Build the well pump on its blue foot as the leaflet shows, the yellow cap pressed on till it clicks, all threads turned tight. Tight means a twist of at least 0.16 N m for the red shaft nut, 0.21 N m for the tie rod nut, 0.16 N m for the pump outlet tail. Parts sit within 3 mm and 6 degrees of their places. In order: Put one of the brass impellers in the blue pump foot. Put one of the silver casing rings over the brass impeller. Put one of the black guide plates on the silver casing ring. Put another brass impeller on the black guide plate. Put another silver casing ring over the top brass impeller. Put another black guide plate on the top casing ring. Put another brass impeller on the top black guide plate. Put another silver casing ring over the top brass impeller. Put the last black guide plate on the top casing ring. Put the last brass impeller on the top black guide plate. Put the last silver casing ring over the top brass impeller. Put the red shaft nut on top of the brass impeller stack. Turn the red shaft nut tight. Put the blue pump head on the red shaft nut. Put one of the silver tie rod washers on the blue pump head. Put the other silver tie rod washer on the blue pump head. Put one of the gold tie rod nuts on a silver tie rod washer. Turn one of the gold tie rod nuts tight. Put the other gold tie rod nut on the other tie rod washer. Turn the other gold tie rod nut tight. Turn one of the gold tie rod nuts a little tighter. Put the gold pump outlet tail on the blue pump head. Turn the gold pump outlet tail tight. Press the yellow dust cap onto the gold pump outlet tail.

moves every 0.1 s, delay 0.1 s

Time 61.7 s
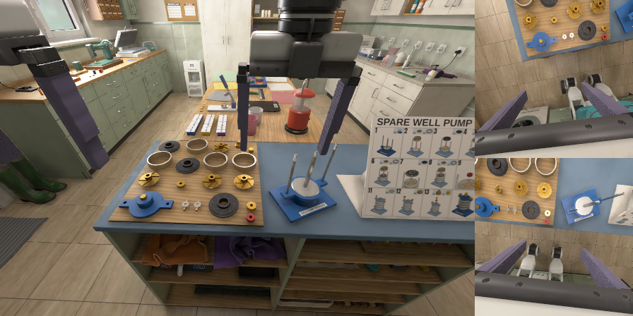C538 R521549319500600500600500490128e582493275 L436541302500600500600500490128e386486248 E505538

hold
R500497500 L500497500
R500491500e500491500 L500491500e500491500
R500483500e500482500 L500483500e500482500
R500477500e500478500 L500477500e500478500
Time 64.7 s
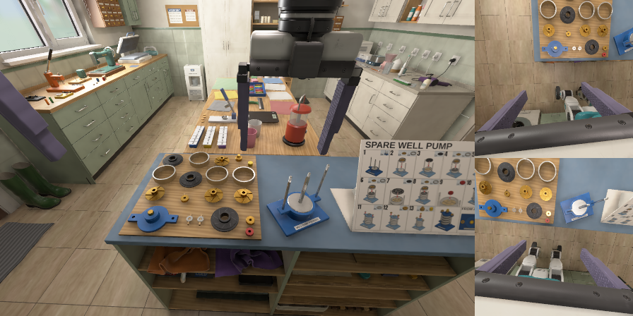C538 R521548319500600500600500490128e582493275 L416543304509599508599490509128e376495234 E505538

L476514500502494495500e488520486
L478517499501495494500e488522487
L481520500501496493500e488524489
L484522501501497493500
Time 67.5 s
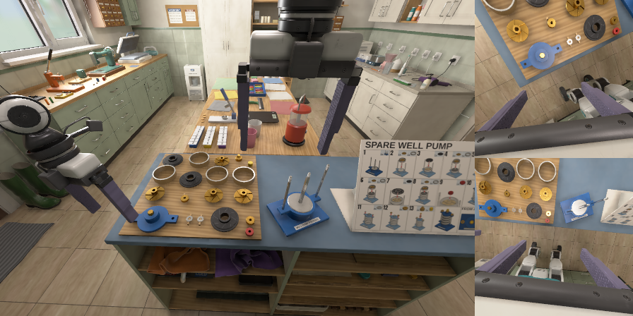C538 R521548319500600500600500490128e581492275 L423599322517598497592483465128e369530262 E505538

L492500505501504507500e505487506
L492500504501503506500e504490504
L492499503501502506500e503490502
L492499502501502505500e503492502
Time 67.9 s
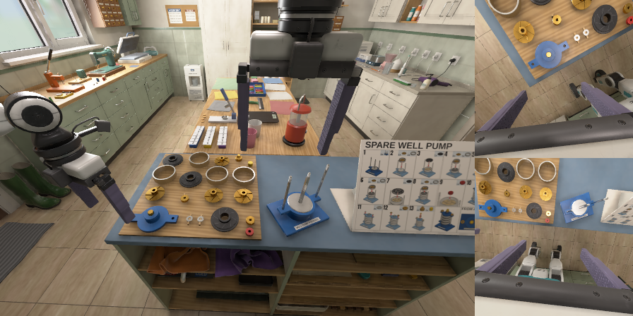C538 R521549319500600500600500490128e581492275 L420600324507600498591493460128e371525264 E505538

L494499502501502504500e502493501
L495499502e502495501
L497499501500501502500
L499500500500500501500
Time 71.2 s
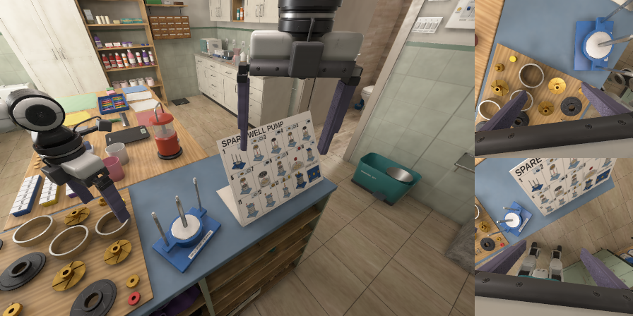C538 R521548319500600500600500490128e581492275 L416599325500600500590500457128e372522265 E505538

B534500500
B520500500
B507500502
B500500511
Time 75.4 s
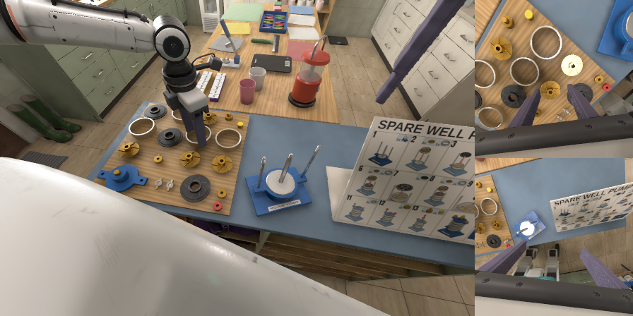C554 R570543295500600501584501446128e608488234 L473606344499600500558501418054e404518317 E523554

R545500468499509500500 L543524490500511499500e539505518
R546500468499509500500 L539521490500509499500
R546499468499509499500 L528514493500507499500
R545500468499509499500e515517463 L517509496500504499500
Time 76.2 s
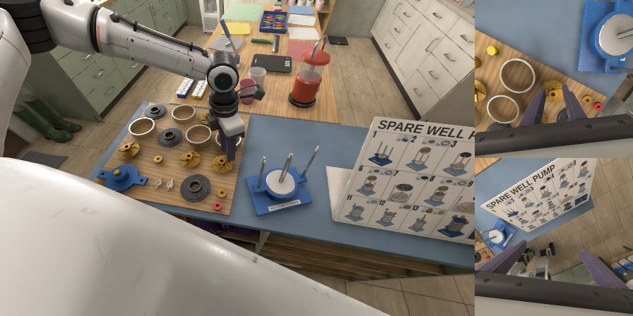C554 R609543266499600501567501426128e624504200 L494617338500600500542500409039e425521327 E523554

R528499481499506499500e502510483
R517499488e499501489
R508500495499501499500
hold
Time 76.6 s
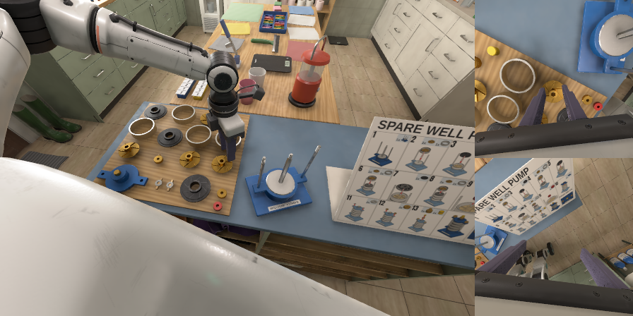C554 R620543259499600500562501421128e626509192 L494617338500600500542500409039e425521327 E523554

hold
hold
L497502499500502501500
L493505498500505501500
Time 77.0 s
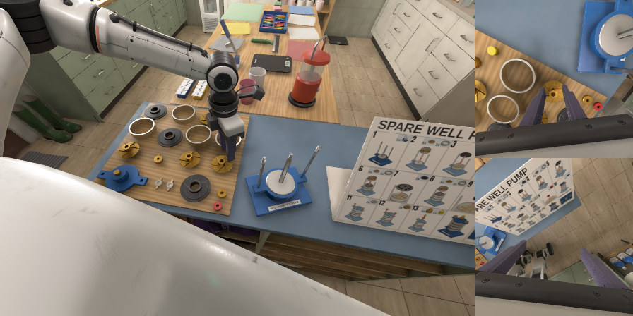C554 R620543259500600500561500421128e626509192 L494618338500600500541500409039e425521326 E523554

R500500500 L489509497500509500500
L487512497500511500500
L490517498500507500500
L495519499500503500500
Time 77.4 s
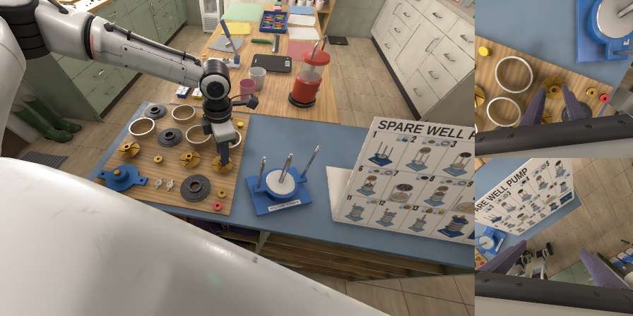C554 R620543259500600500561500421128e626509192 L489622337500600500529500404039e422523326 E523554

L499516500
L500511500
L500506500
hold
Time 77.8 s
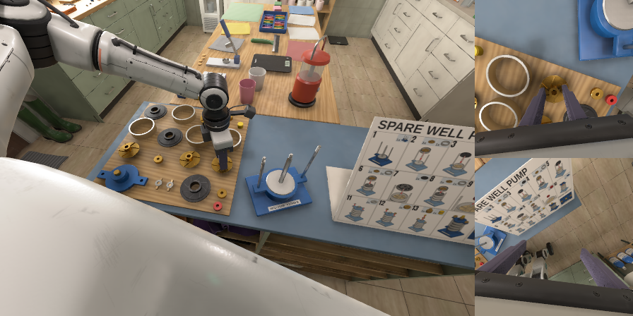C554 R620543259500600500561500421128e625509192 L488628337500600500528500404039e422526327 E523554

hold
L500500500500500500474
hold
hold
hold
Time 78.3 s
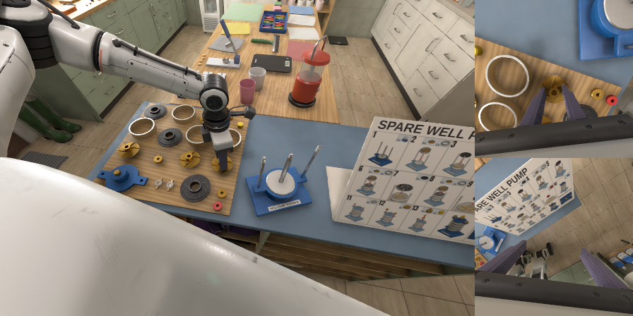C554 R620543259500600500561500421128e626509192 L488628337500600500528500404027e423527327 E523554

hold
hold
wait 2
L500494499
L500486499
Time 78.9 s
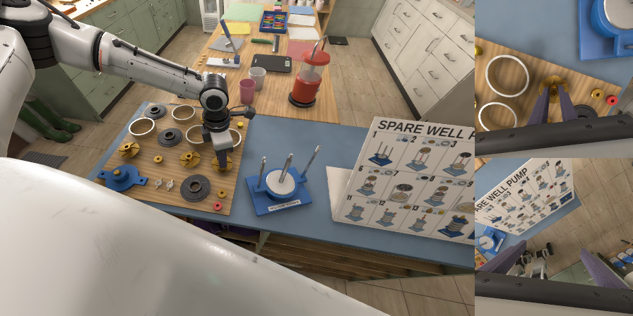C554 R620543259500600500561500421128e626509192 L488628337500600500528500404021e423527327 E523554

L501473500e496486497
L502462500e494479495
L509455496500504500500e500479496
L516453492500508500500e506479497
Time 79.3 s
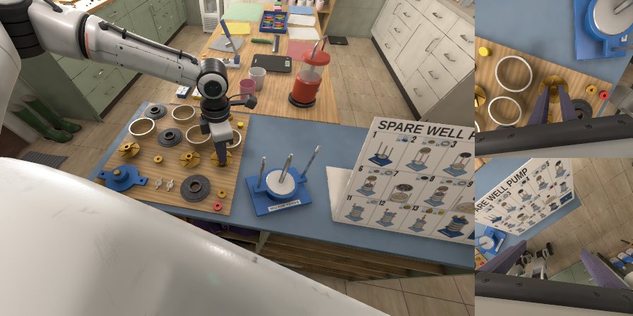C554 R620543259500600500561500421128e626509192 L489618337500600500528500404021e420521325 E523554

L522455488500510500500e514480499
L526457486500512500500e518479499
L529459485500513500500
L530461485499513500500
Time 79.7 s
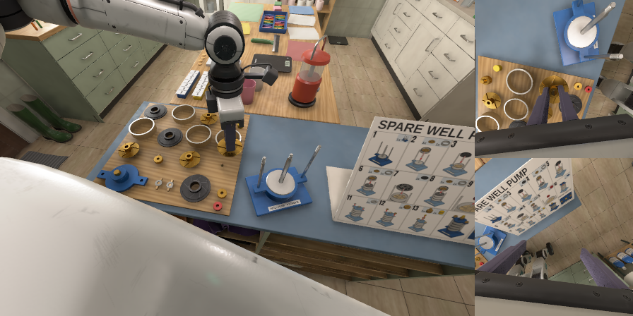C554 R620543259500600500561500421128e625509192 L498598332500600501514501401021e425512324 E523554

L532463484499513500500
L535466483500513500500
L538471480501513500500e535484496
L540477479500513500500e538487495
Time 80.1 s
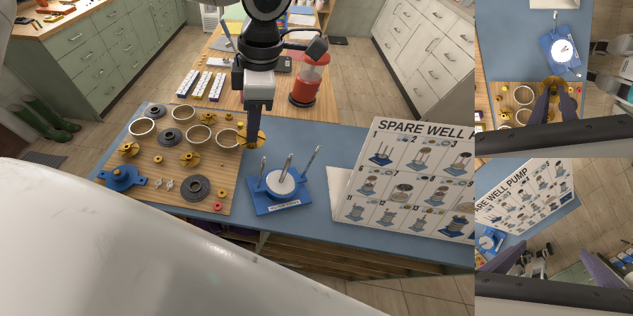C554 R620543259500600500561500421128e626509192 L512581325500600500493500400021e437505324 E523554

L539485480500512499500e538492495
L536493482500510499500e534497496
L526498487500507499500e525500497
L516500492500505500500e515501498
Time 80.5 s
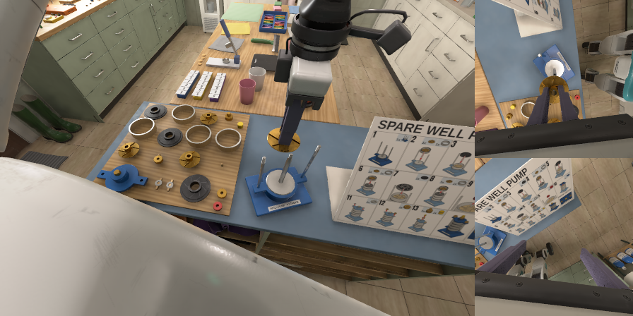C554 R620543259500600500561500421128e625509192 L528574316500600500476500403021e454501321 E523554

L507501496e507501499
L502500499e501500499
hold
hold
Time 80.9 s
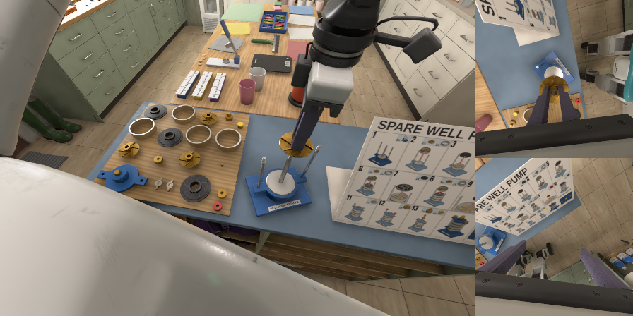C554 R620543259500600500561500421128e625509192 L533575313500600500471500404021e458501320 E523554

L499505501
L499514501
L499527501
L500538501
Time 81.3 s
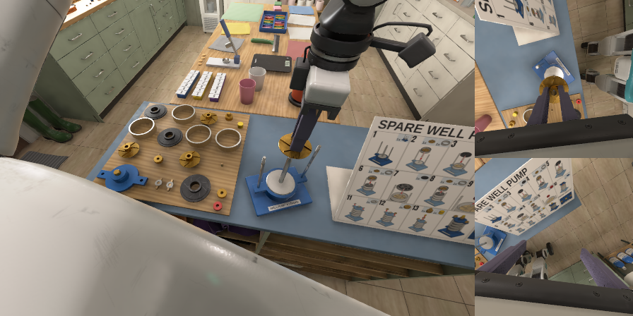C554 R620542259500600500561500421128e625509192 L533577314500600500471500404021e458503321 E523554

L500546500e504519507
L500549500e506520506
L500548500e506521505
L500544500e506521504
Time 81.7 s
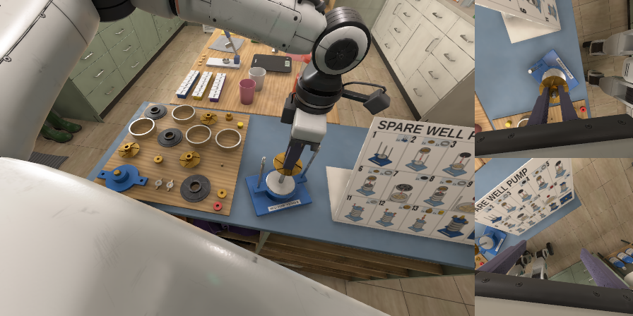C554 R620543259500600500561500421128e625509192 L533597314500600500471500404021e461511324 E523554

L500533500e504516503
L500521500e502510502
L500514500e502507501
L500510500e500506501
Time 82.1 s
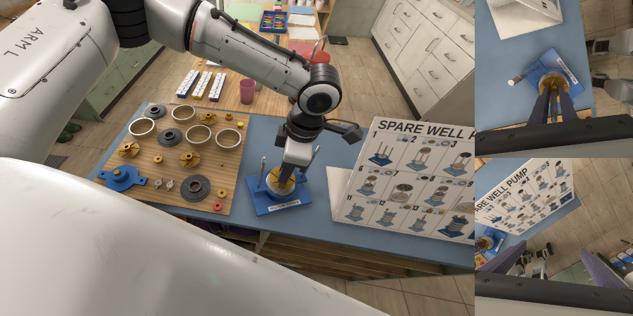C554 R620543259500600500561500421128e625509192 L533612314500600500471500404021e463519325 E523554

L500505500e501502500
Le500499500
hold
R500500500
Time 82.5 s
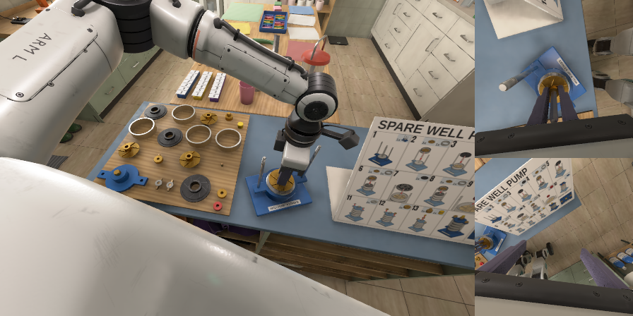C554 R620543259500600500561500421128e626509192 L533615314500600500471500404021e464520325 E523554

L500501501500500500516
hold
hold
hold
hold
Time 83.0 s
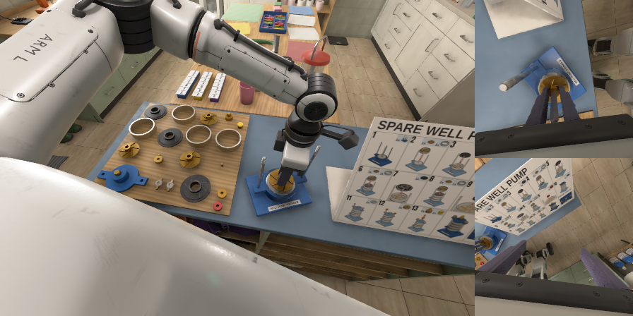C554 R620543259500600500561500421128e626509192 L533615314500600500471500404035e464520325 E523554

hold
L500499500
L500494500
L500486500
L500473500
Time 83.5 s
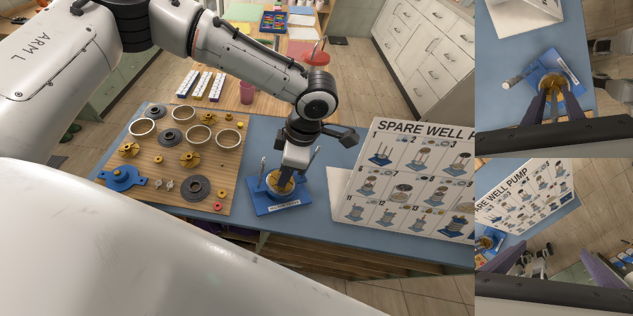C554 R620543259500600500561500421128e625509192 L533613314500600500471500404037e463520325 E523554

L500461499e492480497
L500453500e492475495
L500450500e492475494
L500452500e493479494
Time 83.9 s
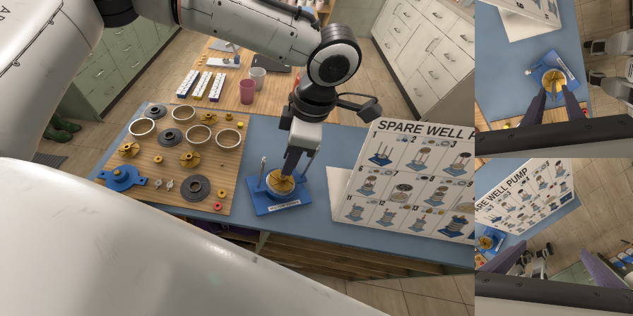C554 R620543259500600500561500421128e626509192 L533595314500600500471500404037e461512324 E523554

L500459501e495482494
L498475508e495490497
L495491517499500500540e493499501
L491506529499500500540e489507505
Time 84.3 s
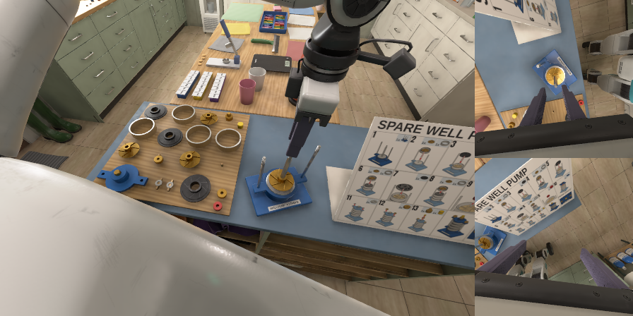C554 R620543259500600500561500421128e625509192 L532581316500600500471500404037e458504322 E523554

L486516538500500500540
L480523540501500500540
L476527537501500500540
L472530533500500500540
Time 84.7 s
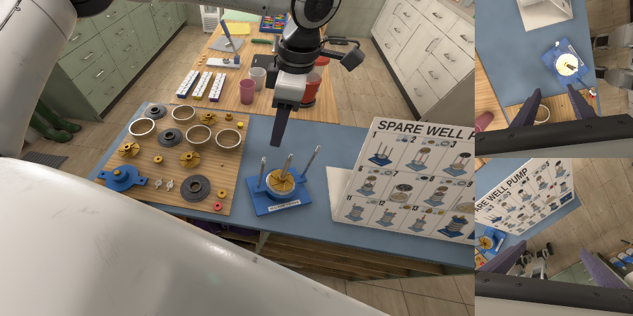C554 R620543259500600500561500421128e625509192 L525588332500600500471500404071e452509325 E523554

L469531530500500500535e476515505
L468531528e476513503
L468531527e478516503
L468531529e479516502
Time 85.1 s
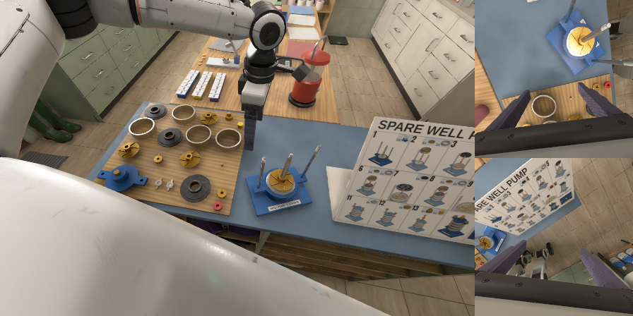C554 R620543259500600500561500421128e626509192 L512602345500600500471500404112e442517328 E523554

L469530530
L473527529
L477524527
L484517520
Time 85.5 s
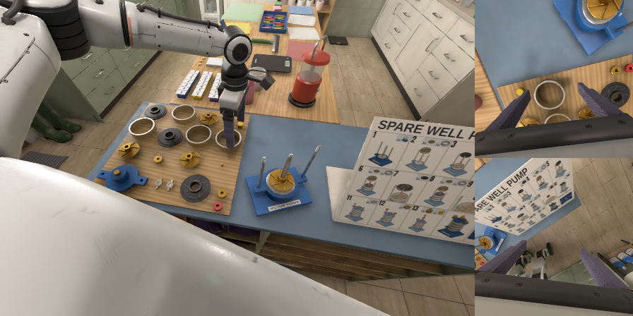C554 R620543259500600500561500421128e626509192 L499614358500600499471499404112e434524328 E523554

L490510512
L496504506
hold
hold
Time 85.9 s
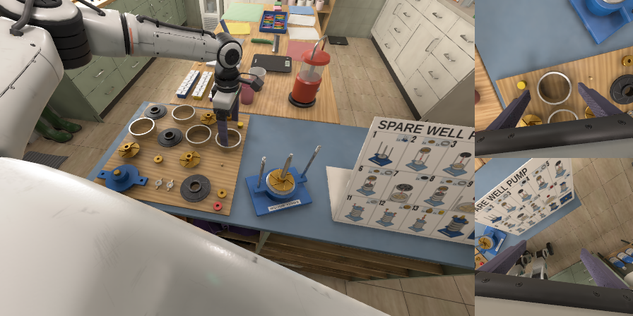C554 R620543259500600500561500421128e625509192 L495619363500600500471500404112e433528329 E523554

hold
hold
L497506500
L495513501
L495520501
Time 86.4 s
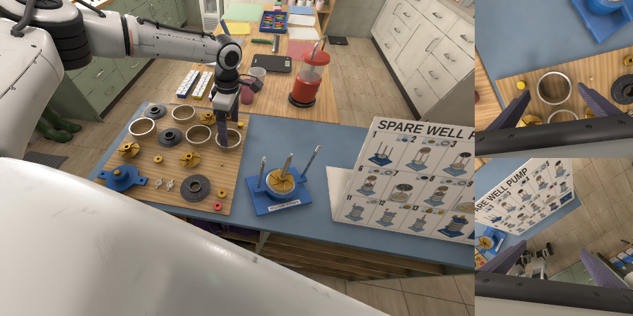C554 R620543259500600500561500421128e625509192 L495620363500600500471500404112e432528329 E523554

L497523501e504507501
L499519500e504507501
L500512500e501506500
L500506500
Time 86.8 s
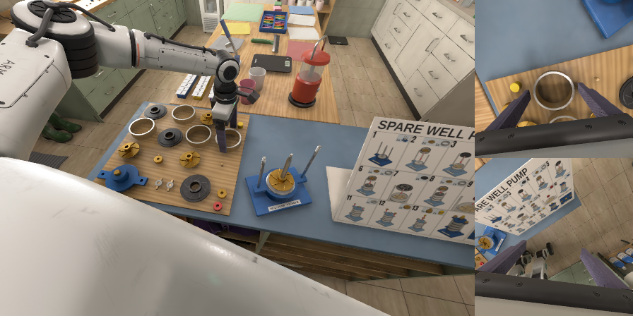C554 R620543259500600500561500421128e625509192 L494629364500600500471500404112e433532329 E523554

hold
hold
L500500500500500500474
hold
hold
